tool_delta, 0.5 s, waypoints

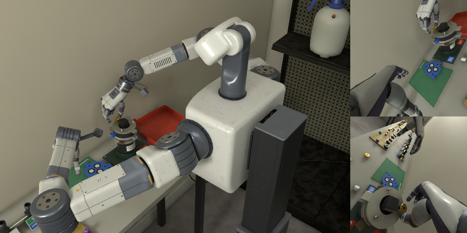R -263 1051 1371, -10 98 14, -79 0 -62, 22, tips 16 18 125, 15 67 125, 6 43 74, -10 40 66, -22 39 59. L -372 1037 1097, 0 100 0, 43 0 -90, 96, tips 15 12 123, 21 -106 124, 4 -106 125, -13 -107 122, -28 -104 102. Base. Camera 1227, -1 61 80, 100 1 0

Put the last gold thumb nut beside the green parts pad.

R503472499499500501491t499509499i500501500m501500500r500500500l500500500 L500499500500500499500 B500500500
